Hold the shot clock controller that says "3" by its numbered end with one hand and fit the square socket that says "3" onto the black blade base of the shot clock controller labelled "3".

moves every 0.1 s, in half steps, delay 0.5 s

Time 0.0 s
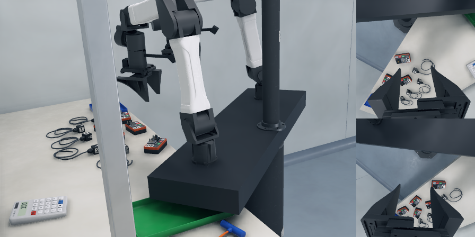C519 R508584621499600499456498410075 L471594573500600500456501410075

hold
R497504497500496500500 L496502501
R492510494500490500500 L490502503503500503500
R484520487500480500500 L475506508504502507500
R473528481501470502500 L461510512505502509495
R467534476500462503500 L445516515506504513500
R464536473500458503500 L433518517508504516497
R463538471500458503500 L427520519510504518500
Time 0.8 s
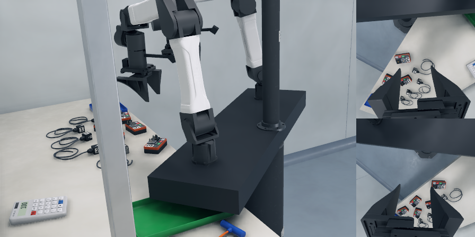C519 R508584621498600499457498410075 L471594573501600500456501410075

R461538472500458503500 L424520519510504518500
R463538474501458502500 L424520519508504519500
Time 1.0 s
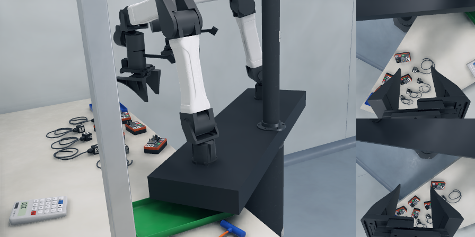C519 R507585620499600499461499408075 L470594573499600501455501410075

R463536474501456502500 L424518519508504519495
R463538474501456502500 L426518520508504519500
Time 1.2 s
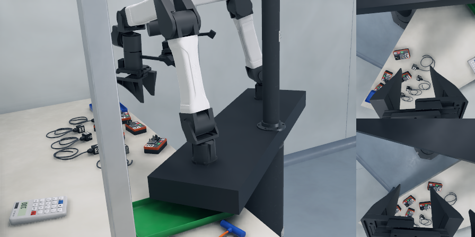C519 R504588618498600499472498404075 L465596574496600503455501411070

R464538473500456503500 L426518520511504519500
R464540473500458503500 L424520522511504519500
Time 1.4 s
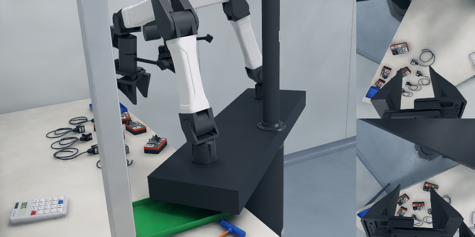C519 R501592615497600498485498401075 L459597576490599507454501411067

R464540473500458503500 L424520522510504521495
R464540473501458502500 L426520520508504519500
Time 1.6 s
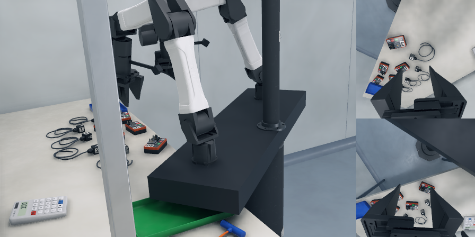C519 R497595613497600498499498400075 L452599578485598510453501412067

R463540471500458500500 L426518520508504519497
R461540472498458501500 L426518520508504519500
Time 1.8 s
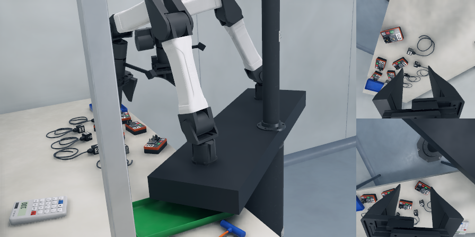C519 R494599610497600498512498401075 L446601580479597512452501413062

R463540471498456501500 L424516519508504519500
R464540473500456503500 L422516519510504518500
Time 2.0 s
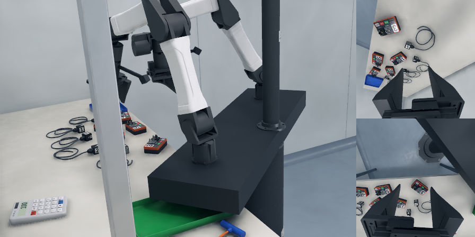C519 R491602608496600497526499403075 L439602582474595517451502413062

R464538473501456502500 L422516519511504519495
R465538474501458502500 L423520520511504519500
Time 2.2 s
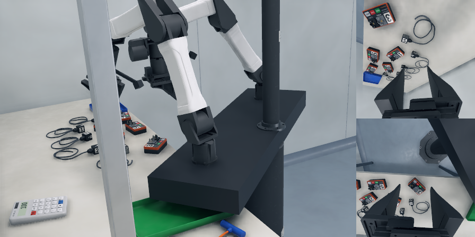C519 R488606605496600497538499408075 L432604584468593520449501414057

R467538473500458500500 L427520522508504519500
R468540472498458501500 L427520522510504518500
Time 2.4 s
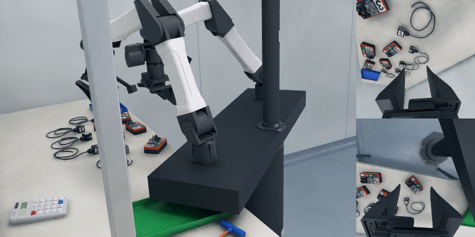C519 R484610603496600496550499413075 L426606586464590522448500414054

R467540470498458501500 L429520521510504518496
R467536473501460502500 L430518519510504518500
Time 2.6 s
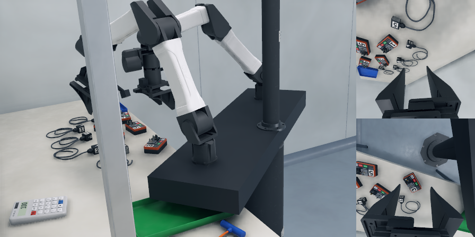C519 R481613600496600496562499421075 L419607587459588526447500415054

R471532475501464502500 L437514519508504516500
R478526480500470500500 L450510515507504512500
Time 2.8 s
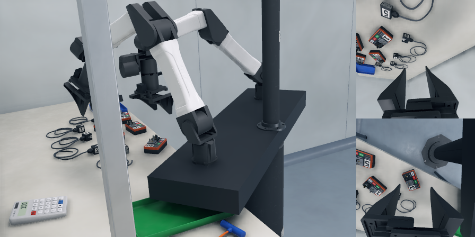C519 R477617598496600496572500430075 L412609589454584529446500416049

R486520486502478499500 L465506511505502509500
R494512492 L478504508
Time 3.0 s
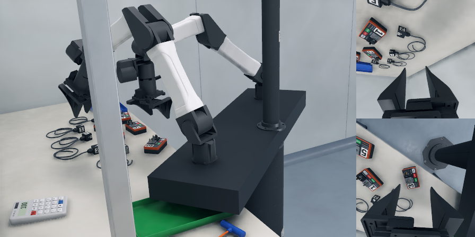C519 R474620596496600495580500440075 L406611591450580531446499416049

L488502505
L494500502501502502500
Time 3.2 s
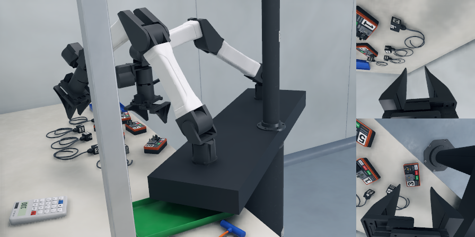C519 R471623593495600494587501451075 L399613593446577534445498416045

hold
hold
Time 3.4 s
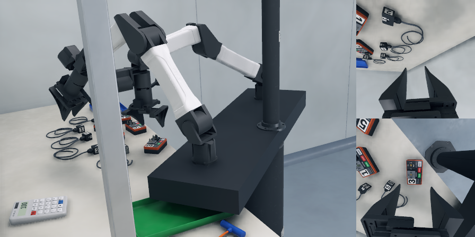C519 R468626591495600494592502460075 L394614594443573537444498417045

R500508500
R500514500499498498500
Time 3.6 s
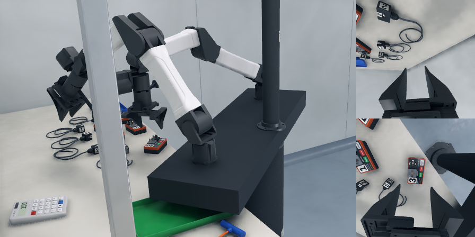C519 R467627590495600494593502464075 L392614595442572537444498417045

R500528497
R499544493499496498500
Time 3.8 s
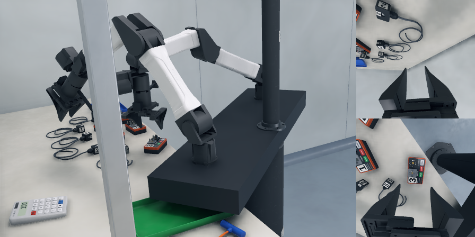C519 R467627590495600494593502464075 L392614595442572537444498417045

R498550494498498501500
R499552496498498501500
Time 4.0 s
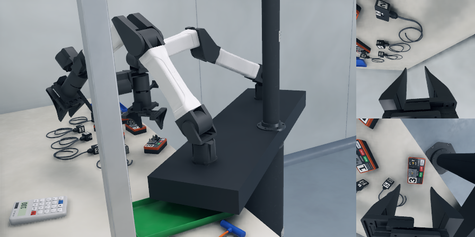C519 R467627590495600494593502464075 L392614595441572537444498417045

R500548497
R502542499
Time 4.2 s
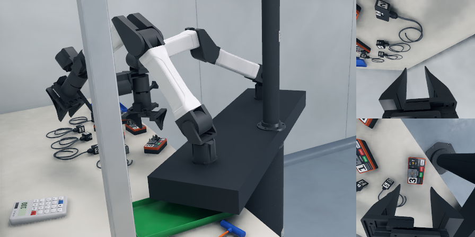C519 R467628590496600494593502464075 L392614595441572537444498417045

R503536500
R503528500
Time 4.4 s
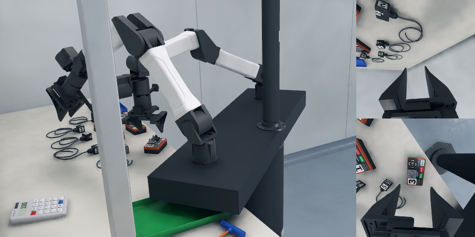C519 R467631589496600493594501465075 L392614595441572537444498417045

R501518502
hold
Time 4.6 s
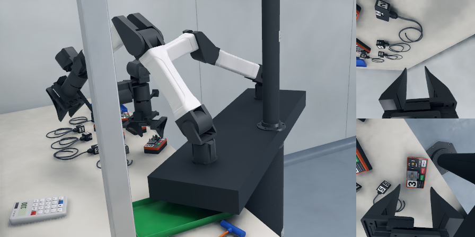C519 R467636589496600493594502465075 L392614595441572537444498417045

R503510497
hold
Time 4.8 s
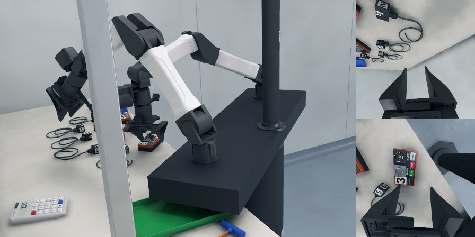C519 R467640589495600493594502465075 L392614595441572537444498417045

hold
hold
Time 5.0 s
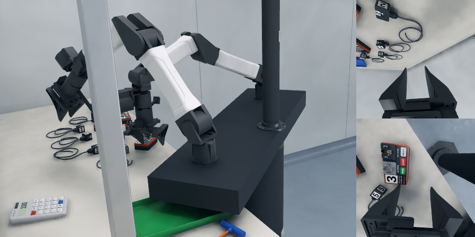C519 R467643589495600493594502465075 L392614595441572537444498417045

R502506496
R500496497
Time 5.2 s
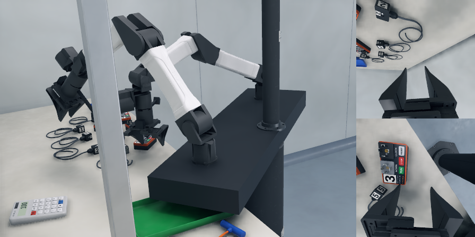C519 R467643590495600494594503465075 L392614595441572537444498417045

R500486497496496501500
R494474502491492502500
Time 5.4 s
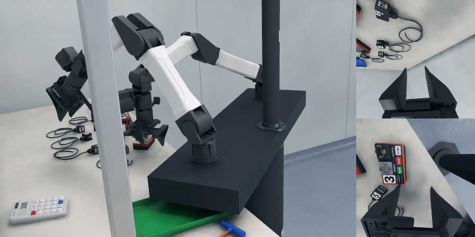C519 R467643590494600494594503465075 L392614595441572537444498417045

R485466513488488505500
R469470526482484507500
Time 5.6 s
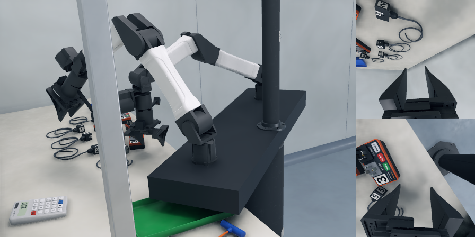C519 R467643590495600494594503465075 L392614595441572537444498417045

R460480536476478509500
R456490537476478509500
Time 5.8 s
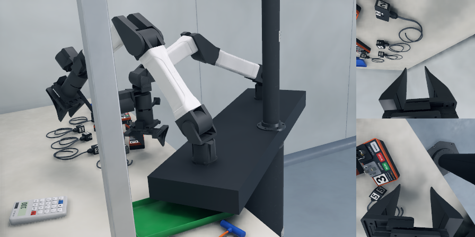C519 R467643590495600493594502465075 L392614595441572537444498417045

R460500533480480507500
R468514527485486504500
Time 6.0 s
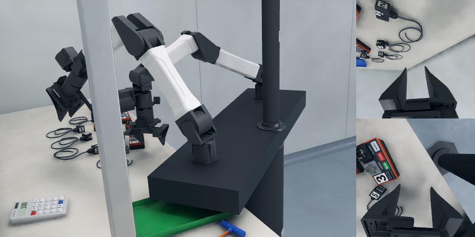C519 R467641590495600491594502467075 L392614595441572537444498417045

R477524516490492503500
R484526508494496502500
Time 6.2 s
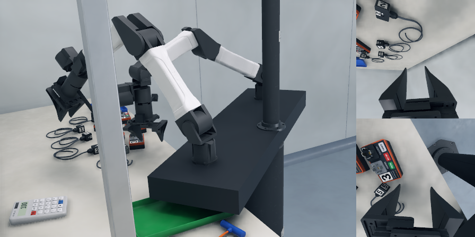C519 R465638592494599487596502471075 L392614595441572537444498417045

R491522505
hold
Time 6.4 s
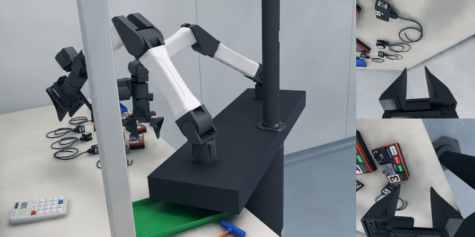C519 R461637595492597479597503477075 L392614595441572537444498417045

R497506500
hold
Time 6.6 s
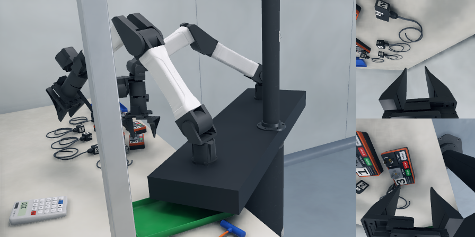C519 R458638598492596473598503482075 L392614595441572537444498417045

hold
R497500497
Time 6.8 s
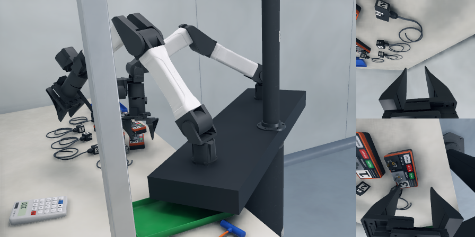C519 R456640599491595471598504483075 L392614595441572537444498417045

R497494497498496501500
R496486498
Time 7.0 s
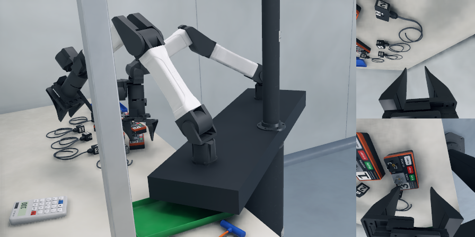C519 R456641600491595471598504483075 L392614595441572537444498417045

R497478500497494500500
R493478504496488501500
R486484509493480501500
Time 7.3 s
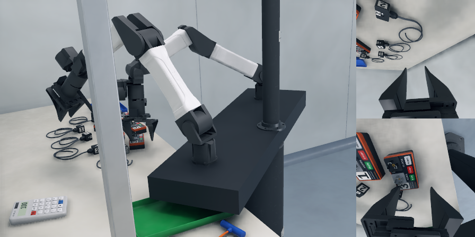C519 R456641600491595471598504483075 L392614595441572537444498417045

R481492511490472503500
R480504514487468503500
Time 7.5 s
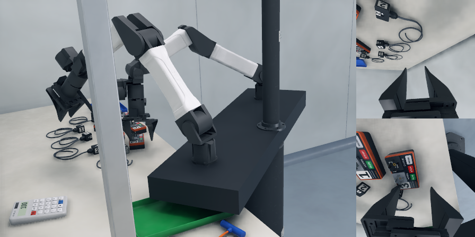C519 R455641600491595471599504484075 L392614595441572537444498417045

R486512512488472502500
R491516508493480501500
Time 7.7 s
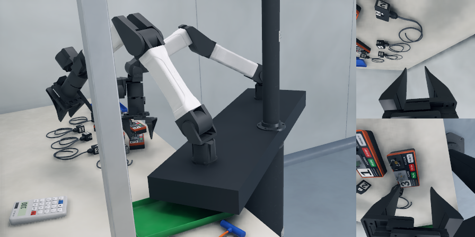C519 R455639600492595470599504485075 L392614595441572537444498417045

R494516505497488500500
R497514503499494498500
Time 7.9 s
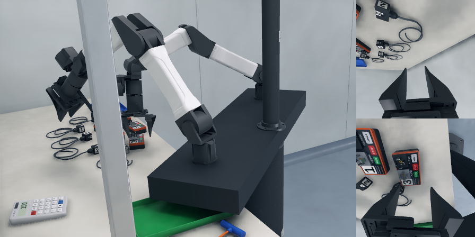C519 R453637601493594467600505492075 L392614595441572537444498417045

hold
hold
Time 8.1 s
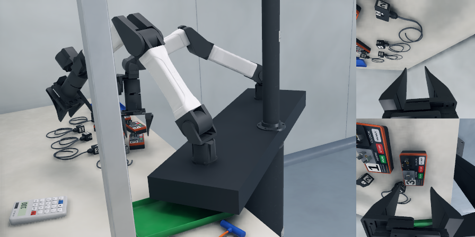C519 R451638602495593463600506502075 L392614595441572537444498417045

hold
R504508499
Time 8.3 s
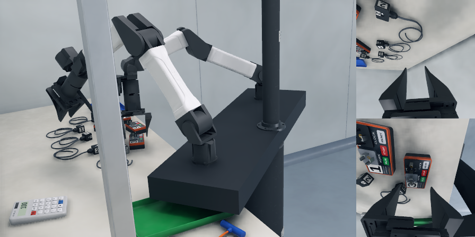C519 R450639603496592461599507507075 L392614595441572537444498417045

R504516499
R504524499
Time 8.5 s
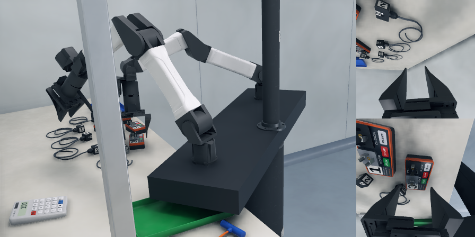C519 R450640603497592461599507508075 L392614595441572537444498417045

R503528497
R500526497
R500520497497498500500
